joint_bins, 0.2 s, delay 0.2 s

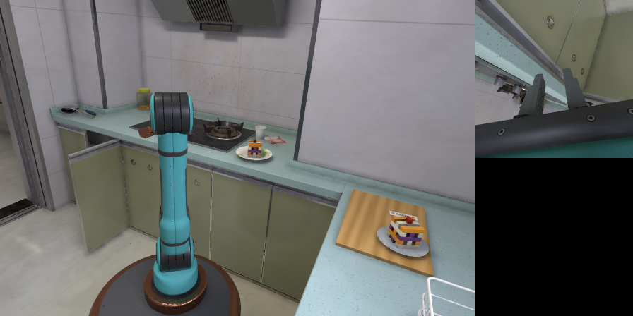R joints -38 -14 137 -8 9 -31, 500 335 403, 60 44 -66, -80 36 -49, 27. Base. Camera -697 -561 1030, 85 36 -39, 41 -91 6

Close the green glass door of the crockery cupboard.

115 150 122 122 102 128 62 128 128 128
